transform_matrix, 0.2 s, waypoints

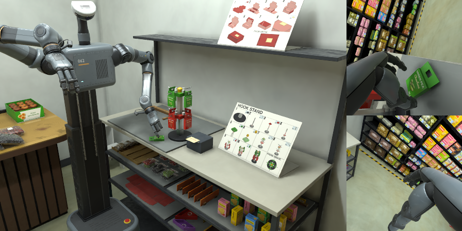R 525 -303 520, 0 0 -100, 100 0 0, 96, tips 17 -13 122, 29 106 123, 6 107 125, -18 107 121. L 277 321 61, 26 33 -91, -87 50 -7, 48, tips 17 -2 123, 28 -90 125, 6 -44 75, -13 -40 66. Base. Camera 1615 -706 806, -71 61 -35, 66 75 -1
right matrix: 0.000 1.000 0.000 0.525 1.000 0.000 0.001 -0.303 0.001 0.000 -1.000 0.520; gripper: 0.096; thumb: 0.017 -0.013 0.122; index: 0.029 0.106 0.123; middle: 0.006 0.107 0.125; ring: -0.018 0.107 0.121
left matrix: -0.428 -0.866 0.259 0.277 -0.804 0.496 0.330 0.321 -0.414 -0.067 -0.908 0.061; gripper: 0.048; thumb: 0.017 -0.002 0.123; index: 0.028 -0.090 0.125; middle: 0.006 -0.044 0.075; ring: -0.013 -0.040 0.066
base: 0.000 0.000 0.000

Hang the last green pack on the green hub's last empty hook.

right matrix: 0.000 1.000 0.000 0.525 1.000 0.000 0.001 -0.303 0.001 0.000 -1.000 0.521
left matrix: -0.429 -0.865 0.259 0.277 -0.803 0.497 0.329 0.321 -0.413 -0.067 -0.908 0.030; gripper: 0.038; thumb: 0.017 -0.010 0.123; index: 0.027 -0.085 0.125; middle: 0.006 -0.044 0.073; ring: -0.013 -0.040 0.067
base: 0.001 0.000 0.000
